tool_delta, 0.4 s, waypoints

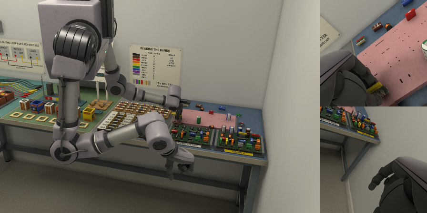R 87 688 906, 1 100 0, 81 -1 58, 27, tips 15 18 124, 23 75 126, 5 43 74, -11 40 66, -27 37 59. L 135 824 1624, 0 100 0, -24 0 -97, 3, tips 14 -38 124, 21 -56 126, 5 -57 125, -12 -41 57, -27 -39 53. Base. Camera 844, 1 42 91, 100 -3 0

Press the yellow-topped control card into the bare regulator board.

R500500500500501501499t500500500i500500500m500500499r500500500l500500499 L499501498500501500497t508459476i498526487m500520489r500499499l500499498 B500500500
